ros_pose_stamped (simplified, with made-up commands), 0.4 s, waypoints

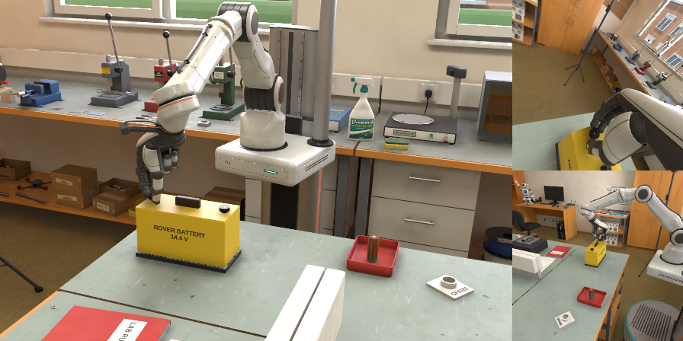R 644 35 157, 1 1 -100, -54 -84 -1, 24, tips 22 45 176, 33 90 177, 9 90 178, -14 61 80, -31 59 73. Base. Camera 1650 928 686, -81 -48 -33, -52 85 2
pose: {position: {x: 0.6444, y: 0.0347, z: 0.1569}, orientation: {x: -0.960, y: 0.281, z: -0.002, w: 0.003}}
gripper: {position: 0.0239}
thumb: {thumb_x: 0.0225, thumb_y: 0.0445, thumb_z: 0.1762}
index: {index_x: 0.0335, index_y: 0.0896, index_z: 0.1771}
middle: {middle_x: 0.0090, middle_y: 0.0897, middle_z: 0.1776}
ring: {ring_x: -0.0141, ring_y: 0.0611, ring_z: 0.0799}
little: {little_x: -0.0311, little_y: 0.0592, little_z: 0.0726}
base: {forward: 0.0000, left: 0.0000, turn_left: 0.000}

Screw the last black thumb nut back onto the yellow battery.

pose: {position: {x: 0.6431, y: 0.0355, z: 0.1587}, orientation: {x: -0.991, y: -0.133, z: -0.004, w: 0.002}}
gripper: {position: 0.0237}
thumb: {thumb_x: 0.0226, thumb_y: 0.0442, thumb_z: 0.1762}
index: {index_x: 0.0339, index_y: 0.0892, index_z: 0.1778}
middle: {middle_x: 0.0090, middle_y: 0.0889, middle_z: 0.1777}
ring: {ring_x: -0.0142, ring_y: 0.0603, ring_z: 0.0815}
little: {little_x: -0.0310, little_y: 0.0584, little_z: 0.0743}
base: {forward: -0.0001, left: 0.0002, turn_left: 0.000}
